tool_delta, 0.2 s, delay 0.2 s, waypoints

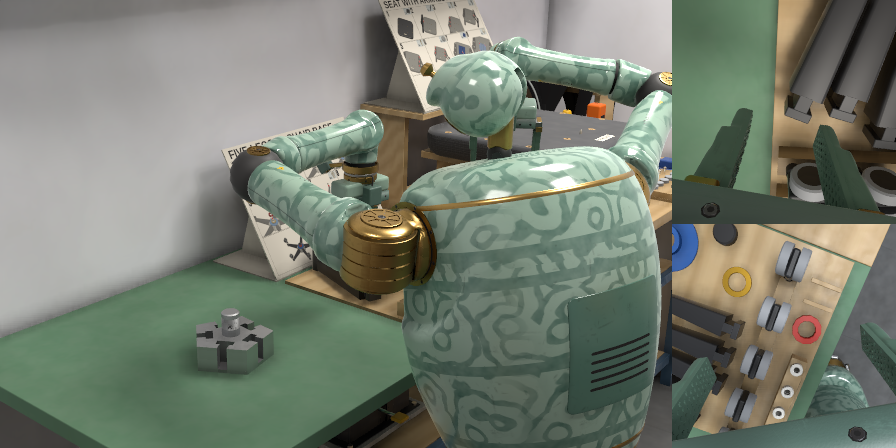R 343 484 1855, 2 97 23, 99 0 -11, 110. L 47 616 1719, -1 100 -1, 76 1 65, 47. Base. Camera 758, 0 32 95, 100 0 0

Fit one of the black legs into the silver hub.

R500500500500500500500 L502524527499501518500 B500500500
